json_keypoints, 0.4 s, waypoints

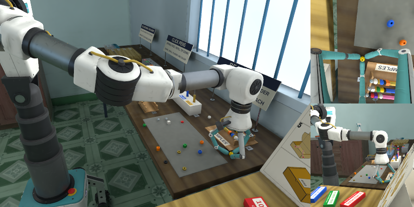R 715 -366 -24, 0 0 -100, 21 98 0, 15, tips 0 -13 167, 13 8 167, -12 7 167. Base. Camera 332 -883 506, 19 87 -46, 98 -22 0
{"arm": {"points": [715.1, -365.9, 96.4, 711.6, -383.3, -23.6, 719.1, -349.5, -23.7], "thumb": [0.0, -12.6, 167.1], "index": [12.5, 7.5, 167.1], "middle": [-12.0, 7.2, 167.2]}, "base": [0.0, 0.0, 0.000]}

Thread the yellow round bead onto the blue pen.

{"arm": {"points": [715.0, -365.0, 100.8, 713.0, -375.2, -19.2, 717.3, -355.7, -19.2], "thumb": [0.0, -8.6, 166.7], "index": [8.5, 4.8, 165.6], "middle": [-8.1, 4.5, 165.8]}}
